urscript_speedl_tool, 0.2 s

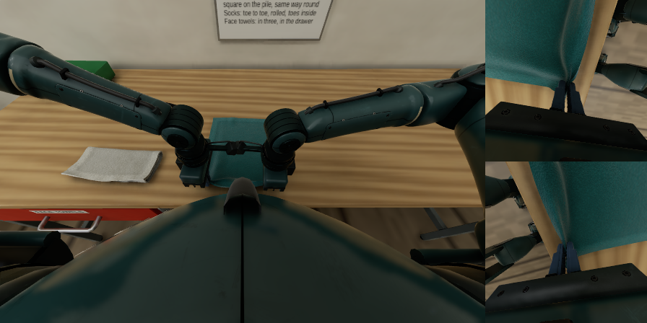R 73 408 214, 0 100 4, 6 -4 100, 5. L -105 408 222, 0 100 3, -8 3 -100, 6. Base. Head 0 55. Camera 1271, 0 82 58, 100 0 0

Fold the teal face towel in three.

speedl(in_tool([-0.006, -0.078, -0.068, 0.27, 0.04, -0.02]), a=5) # right
rq_move(255) # right
speedl(in_tool([-0.006, 0.080, -0.064, -0.24, 0.04, -0.02]), a=5) # left
rq_move(241) # left
set_base([0.000, 0.000, 0.00])
set_head([0.00, 0.00])
